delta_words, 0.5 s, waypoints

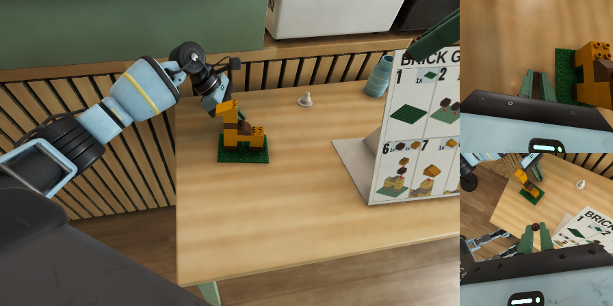R 219 110 252, -38 87 33, 66 0 75, 14. L 29 417 478, 62 78 -11, -18 1 -98, 14. Base. Camera 436, 0 76 65, 100 0 0

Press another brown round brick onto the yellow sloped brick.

R right 0 tipaway 0 close 14 L left 42 up 35 away 17 ccw 9 tipleft 1 close 14 B500500500
